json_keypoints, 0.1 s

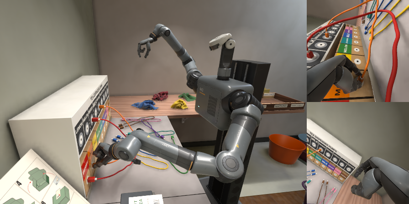R 406 -415 501, 15 5 -99, 98 -13 14, 12, tips 17 26 124, 25 66 125, 6 44 75, -13 40 67. L 735 137 73, 68 -6 -73, -11 98 -18, 0, tips 11 -36 123, 24 -58 126, 6 -45 63, -14 -43 56. Base. Camera 655 765 567, -26 -91 -33, -96 27 1
{"right": {"points": [387.6, -420.2, 619.1, 389.9, -412.5, 498.3, 421.7, -416.8, 503.0], "thumb": [17.1, 26.3, 123.5], "index": [25.3, 66.5, 125.2], "middle": [5.6, 43.9, 74.8], "ring": [-13.1, 40.2, 66.9]}, "left": {"points": [653.7, 144.6, 161.0, 733.9, 146.9, 71.2, 736.1, 127.4, 74.8], "thumb": [11.4, -35.6, 123.1], "index": [24.4, -58.0, 126.0], "middle": [5.6, -45.0, 63.4], "ring": [-13.6, -42.7, 56.2]}, "base": [0.0, 0.0, 0.000]}

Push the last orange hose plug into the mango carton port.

{"right": {"points": [386.6, -420.2, 619.4, 389.0, -412.5, 498.6, 420.8, -416.7, 503.3], "thumb": [17.2, 26.4, 123.5], "index": [25.8, 67.1, 124.5], "middle": [5.6, 43.2, 74.8], "ring": [-13.1, 40.2, 67.2]}, "left": {"points": [652.3, 145.2, 162.0, 732.6, 147.6, 72.3, 734.8, 128.0, 75.9], "thumb": [10.4, -35.6, 123.1], "index": [24.5, -59.0, 126.0], "middle": [5.6, -45.0, 63.3], "ring": [-13.3, -42.0, 56.7]}, "base": [0.1, 0.0, 0.000]}
